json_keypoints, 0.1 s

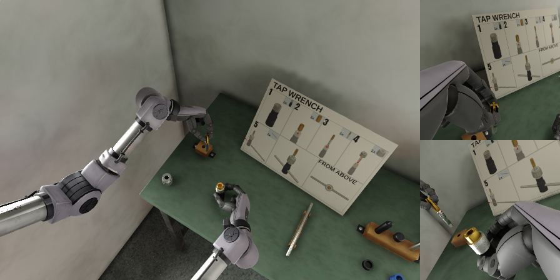R 643 45 65, -2 92 -40, 100 3 1, 22, tips 16 27 124, 22 63 125, 5 64 125, -12 43 56, -28 41 51. L 710 190 170, -1 -56 -83, -100 4 -1, 6, tips 15 -35 124, 21 -57 126, 5 -55 125, -12 -41 57, -27 -38 53. Base. Camera 355 -230 1011, 35 40 -84, 73 -68 -2
{"right": {"points": [646.0, -64.7, 113.1, 622.5, 44.7, 64.9, 664.2, 45.9, 65.4], "thumb": [15.7, 26.9, 123.9], "index": [21.9, 63.1, 125.4], "middle": [5.0, 64.2, 124.9], "ring": [-11.8, 43.2, 55.8], "little": [-27.8, 40.5, 50.8]}, "left": {"points": [711.4, 257.1, 269.2, 697.0, 190.7, 169.5, 723.1, 189.7, 169.8], "thumb": [14.6, -34.6, 124.4], "index": [21.3, -56.7, 126.1], "middle": [5.0, -54.7, 125.1], "ring": [-11.6, -41.3, 57.1], "little": [-27.4, -38.4, 52.5]}, "base": [0.0, 0.0, 0.000]}

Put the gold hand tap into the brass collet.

{"right": {"points": [642.5, -65.8, 104.4, 625.6, 43.3, 55.4, 652.9, 44.1, 55.4], "thumb": [17.1, 65.8, 105.9], "index": [19.9, 41.8, 117.0], "middle": [5.0, 44.2, 115.1], "ring": [-11.7, 43.2, 55.8], "little": [-27.6, 40.6, 50.7]}, "left": {"points": [695.7, 210.6, 287.6, 676.9, 146.5, 187.4, 696.6, 143.2, 187.8], "thumb": [17.1, -49.2, 120.2], "index": [20.3, -46.6, 122.0], "middle": [5.0, -48.8, 122.3], "ring": [-11.6, -42.3, 56.1], "little": [-27.2, -38.7, 51.8]}, "base": [0.1, -0.1, 0.000]}
